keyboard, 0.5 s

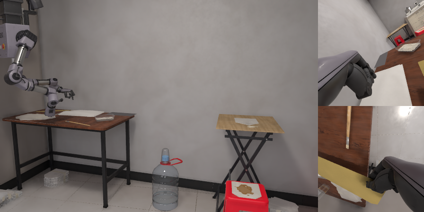R -936 412 2170, -63 10 77, 7 99 -8, 0, tips 15 42 124, 21 52 126, 5 52 124, -12 43 56, -28 40 50. L -871 361 2593, 46 88 7, -87 47 -13, 0, tips 21 -44 80, 20 -47 125, 5 -44 74, -11 -40 66, -27 -38 60. Base. Camera 1279, 0 17 99, 100 0 0

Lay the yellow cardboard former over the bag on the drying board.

R> d66 r17 w8 e2
